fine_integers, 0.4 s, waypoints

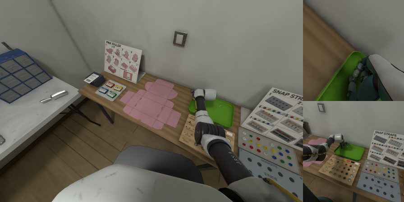R 656 -267 807, -1 1 -100, 98 -19 -1, 5, tips 18 32 106, 19 61 108, 6 44 67, -10 41 59, -21 40 54. Base. Camera 70 12 1498, 58 12 -80, 20 -98 0
65625,-26717,80674,-24177,-19926,12,527,1802,3203,10625,1850,6080,10778,619,4379,6692,-968,4085,5943,-2136,4034,5394,0,0,0

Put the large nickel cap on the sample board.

60596,-26752,83808,-23837,-20447,-40,0,1798,3503,10422,1851,5583,10571,619,4458,6612,-1052,4121,5827,-2124,4115,5314,2,-14,0
